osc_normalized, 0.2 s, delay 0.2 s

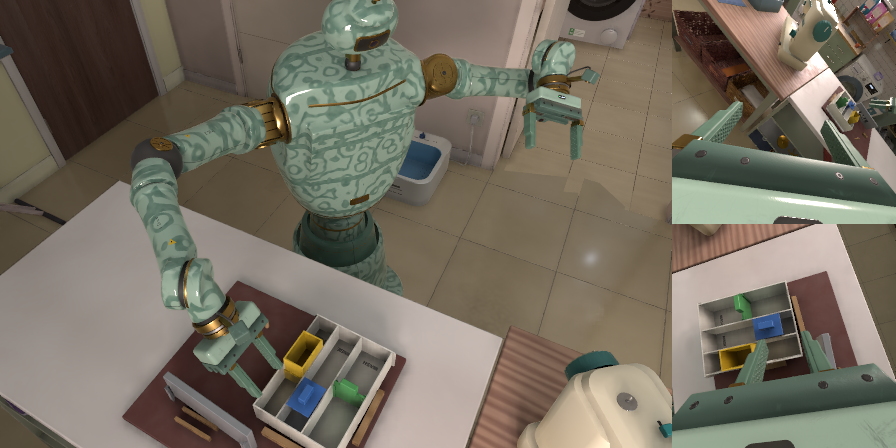R 655 -431 154, 47 31 -83, 56 -83 0, 47. L 483 289 263, 73 -44 -53, -29 -89 35, 110. Base. Camera 1062 -475 921, -63 28 -72, 42 91 -2

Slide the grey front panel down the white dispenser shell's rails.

[-0.092, -0.246, -0.085, 0.002, -0.017, -0.013, 0.15, 0.000, 0.000, 0.000, 0.000, 0.000, 0.000, -1.00, 0.000, 0.000, 0.000]
